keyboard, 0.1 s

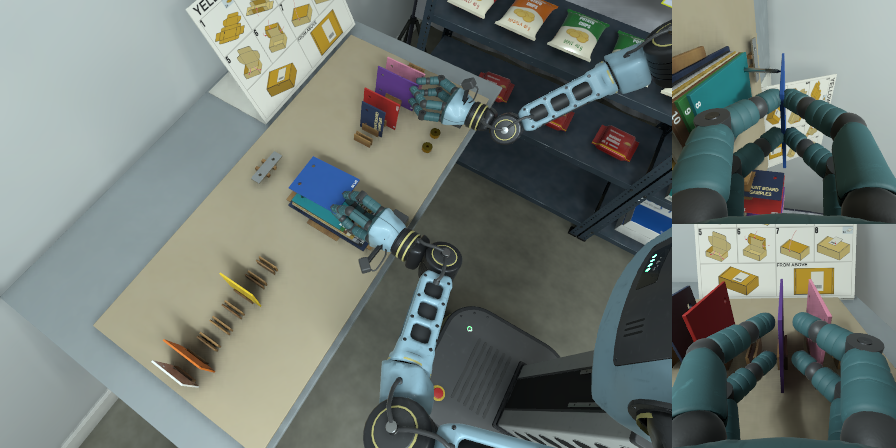R 188 753 678, -83 9 55, 55 0 83, 13, tips 19 -14 131, 19 15 131, -19 15 131, -19 -15 131. L 8 719 364, -78 11 62, -9 -99 6, 0, tips 19 5 130, 19 -8 131, -19 -7 130, -19 6 130. Base. Camera 1674, -1 91 41, 100 1 0

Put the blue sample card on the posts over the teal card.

R> x1 L> f4 s1 l1
